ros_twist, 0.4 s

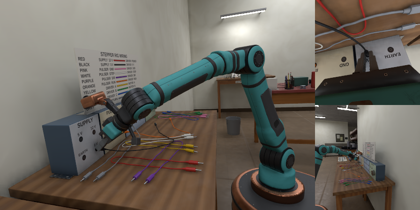R 566 761 56, 70 23 -68, -31 95 0, 11. Camera 3 1161 310, 58 -80 -18, -81 -57 -9

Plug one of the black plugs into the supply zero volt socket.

twist: {linear: {x: -0.003, y: 0.000, z: 0.000}, angular: {x: -0.01, y: -0.01, z: -0.01}}
gripper: {position: 0.025}
